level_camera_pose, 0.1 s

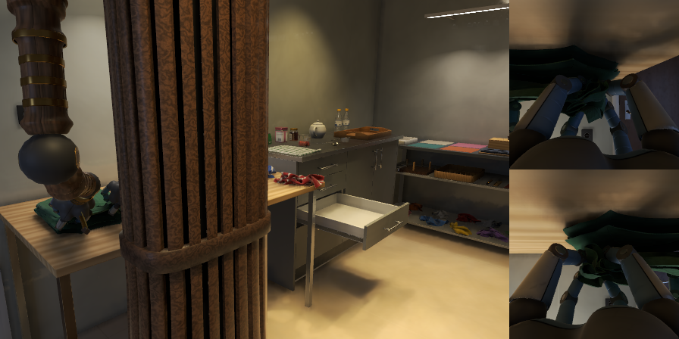R -565 459 1383, -59 57 57, -78 -58 -23, 13, tips 0 -17 174, 13 -3 172, -1 16 174, -15 0 173. L -693 460 1251, -59 57 57, -20 58 -79, 12, tips 0 18 174, 14 3 173, -1 -14 173, -13 -1 172. Base. Camera 1319, 0 22 98, 100 0 0
R359615596441557557422442477013t500500500i500500500m500500500r500500500 L327615563441557557480558421012t500500500i500500500m500500500r500500500 B500500500

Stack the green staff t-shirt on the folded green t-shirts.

R359614596441557557422442477000t500509495i486503492m501483490r516500491 L327615562441557557480558421000t500490495i485497491m501516490r514501492
